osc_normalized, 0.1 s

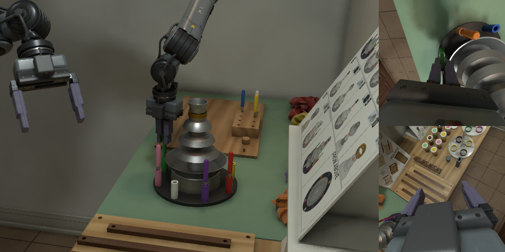R 371 -336 1197, 56 -32 -77, -50 -87 0, 94. L 303 144 960, 0 0 -100, 100 10 0, 12. Camera 1033 -952 1561, -47 79 -39, 86 52 2

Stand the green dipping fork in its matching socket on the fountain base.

[0.000, 0.000, 0.000, 0.000, 0.000, 0.000, -1.00, 0.000, 0.000, 0.000, 0.000, 0.000, 0.000, 0.38]
